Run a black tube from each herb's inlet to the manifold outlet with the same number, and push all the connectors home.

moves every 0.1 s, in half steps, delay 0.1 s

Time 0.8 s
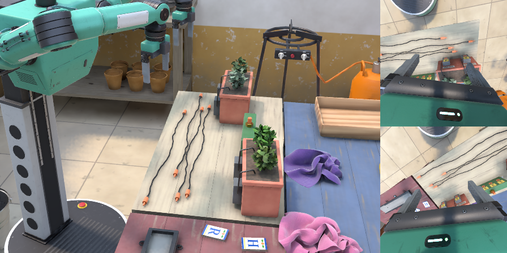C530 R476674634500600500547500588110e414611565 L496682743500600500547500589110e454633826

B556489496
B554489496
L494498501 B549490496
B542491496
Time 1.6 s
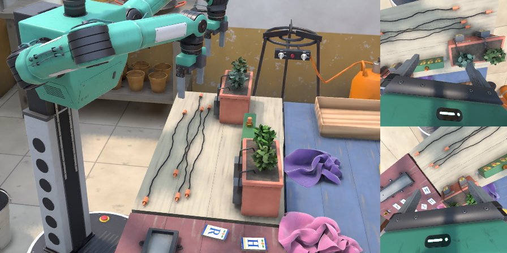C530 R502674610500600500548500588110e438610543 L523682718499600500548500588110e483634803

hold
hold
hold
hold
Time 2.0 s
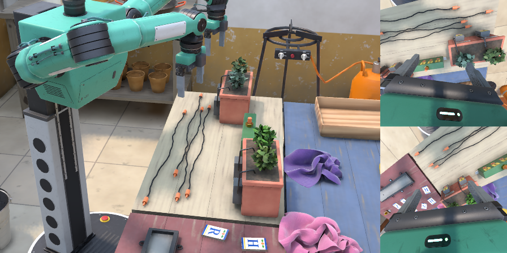C530 R501673611501600500548500588110e438610543 L522682719500600500548500588110e483634803

hold
hold
hold
R496498499
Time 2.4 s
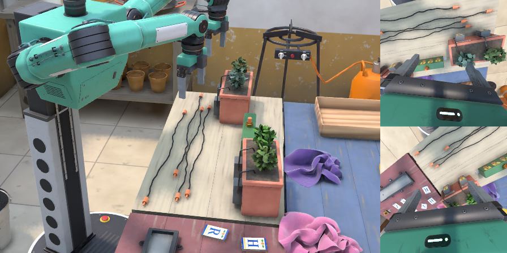C530 R501674611500600500548500588110e438610543 L523682719500600500548500588110e483633803

R497510497e503514500 L497508500e501508498
R497526497e503530500 L497526500e501524498
R498542499e504542501 L497542500e503540500
R498546499e504544501 L497546500e503544500
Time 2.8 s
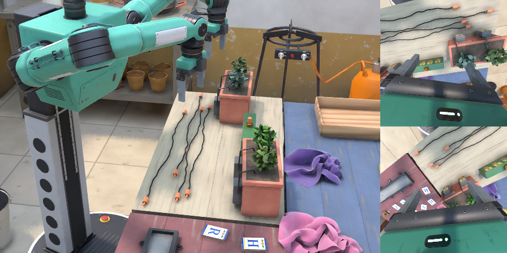C530 R501679610500600500548500588110e438615542 L523687719500600500548500588110e483638803

R497546500e504544501 L496544499e503544500
R496536499e502540501 L494536501e501538498
R496520499e500532503 L494520501e500526497
hold
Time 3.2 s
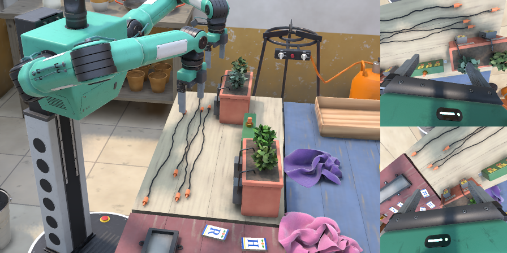C530 R501687610500600500548500588110e438623542 L523695719500600500548500588110e483646803

hold
hold
hold
hold
R496504502500504500500 L496502505500496500500
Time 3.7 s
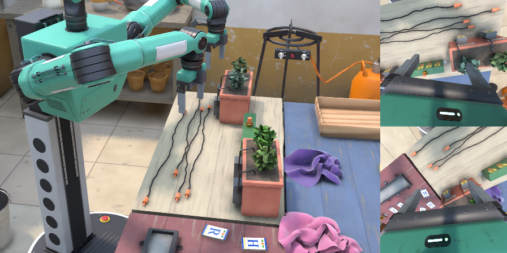C530 R501687610501600500548500588110e438624542 L523695719500600500548500588110e483646803

R493510502500508500460 L496506512500492500460
R491520505498512499460 L494514521500484500460
R490530510498518499460 L490520528500478500460
R487542513497524497460 L487526538501470498460
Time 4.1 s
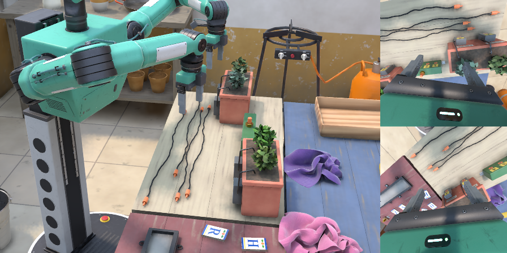C530 R501691611501600499554500584071e439624543 L523698722499600500540500591071e479645805

R483552515497530497470 L487532544501464498470
R482560516496534499500 L489534548500462500500
R483562517496538499500e522504520 L489534548500462500500
R482564519495538496500e522502523 L489534548500462500500
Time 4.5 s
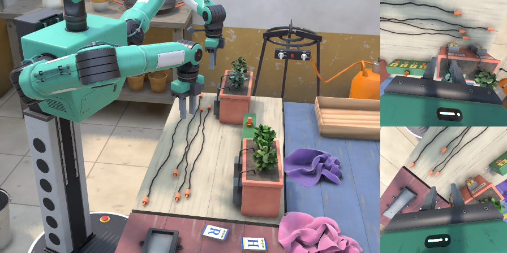C530 R498702615501600496572502569033e443626546 L521705731499600500515500599033e466633806

R482564519495538496500e525508523 L488536550501462498500
R481564520497538497500e528514526 L486534548501462498500
R482564519497538497500 L488534547500462500500
R480564518496538499500 L489534548500462500500
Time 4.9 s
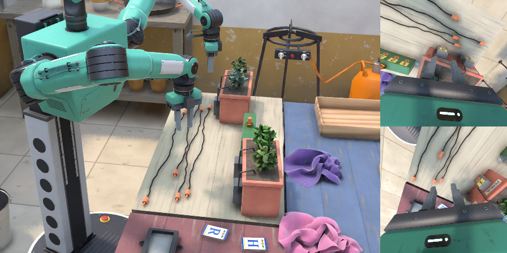C530 R494716619501600493589502546033e448628551 L519713742499600500487500599033e458627806

R480564518496540499500 L489534548501462498500
R482564519495540496500 L488536547501462498500
R482564519495538496500 L488536547500462500500
R482564519497536497500 L488534547500462500500
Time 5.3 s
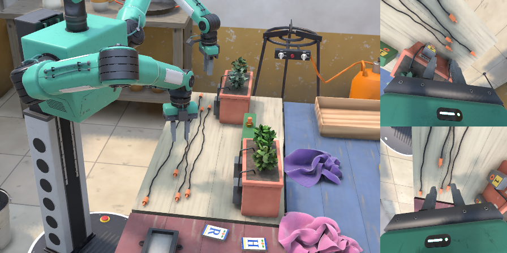C530 R491731623500599489598502519033e455632557 L517721752500600500460500591033e453622805

R482564519497536497500e532526537 L489534548501462498500
R483564517497532497500 L488534547501462498500
R484562513497528497500 L488534547500462500500
R488558508498520499500 L488536547500462500500
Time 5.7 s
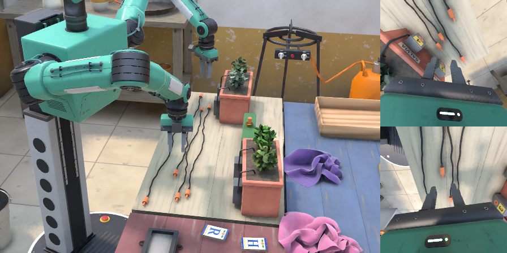C530 R488745628499599487600501494033e461638564 L515729762500600500435500576033e451620804

R492552506498514499500 L488536547500462500500
R495544503498508499500 L488534547503462500500
R496532502 L488534547503462500500
R497520500 L489534548500462500500
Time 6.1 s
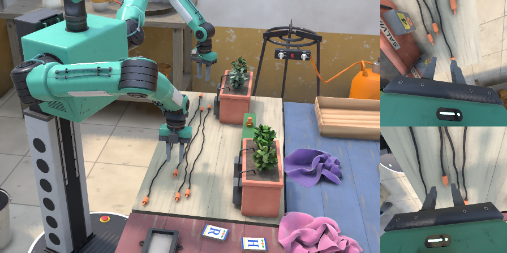C530 R487755629498599486599500485033e464645567 L513737772500600500417500555033e452620804

R497514500 L488534547498462499500
L489536545501464498500
L488538540501468498500
L490542531500474500500
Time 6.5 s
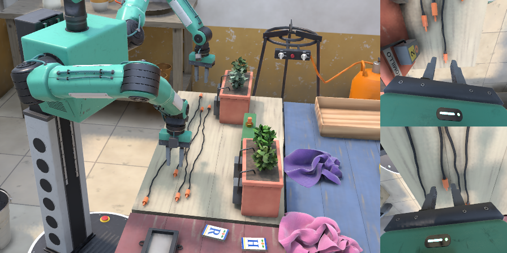C530 R487758629498599486599500485033e465646567 L511745782500600500405500530033e454621804

L494546523500482500500
L496544512500490500500
L496536505
L497526500
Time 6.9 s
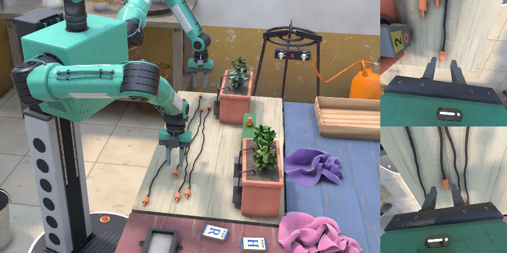C530 R487758629498599486599500485033e465646567 L511755786500600499402500519033e459626805

L497516500
L497506497
hold
hold
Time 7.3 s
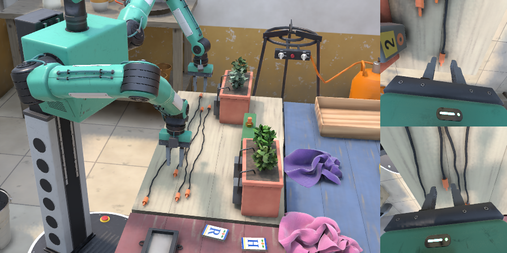C530 R487758629498599486599500485033e465646567 L511759786500600500402500519033e460627805

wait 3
R496498499 L497496500
L496494499
hold
R497498497
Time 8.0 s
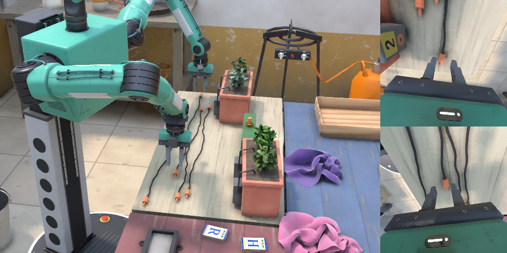C530 R487758629498599486599500485033e465646567 L510758786500600500402500519033e460627805

hold
R498498499500500500490 L498500499500498500490
R498504499 L500504500
R500510500 L501510498501496498500
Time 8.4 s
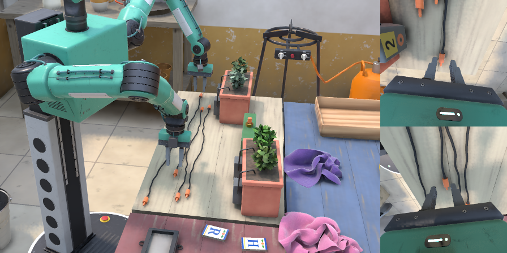C530 R487758629498599486599500485023e465646567 L510758786500600500402500518023e460627805

R503518500 L503520497501494498500e513524506
R503524500 L504528495500494500500
R501528498 L503530497
R501528498e508518509 L498526499500498500500
